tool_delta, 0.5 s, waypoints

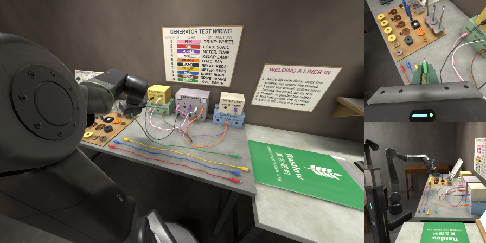R -265 326 539, -44 79 43, 70 1 71, 15. Base. Head -42 34. Camera 500, 0 57 82, 100 0 0

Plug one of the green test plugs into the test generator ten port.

R407593400466500543485 B500500500
